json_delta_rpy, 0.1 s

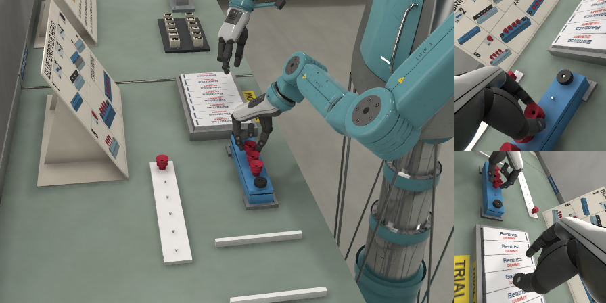R 356 -329 132, 0 0 -100, 67 74 0, 20, tips 15 22 124, 16 71 125, 6 43 74. L 366 -58 66, -1 0 -100, -94 34 0, 10, tips 15 -29 124, 15 -63 125, 7 -45 63. Base. Camera 645 1084 805, -17 -82 -54, -98 18 3

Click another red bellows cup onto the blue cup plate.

{"right": {"grip": 0.20}, "left": {"position": {"x": -0.2, "y": -0.3, "z": -1.9}, "grip": 0.00}}
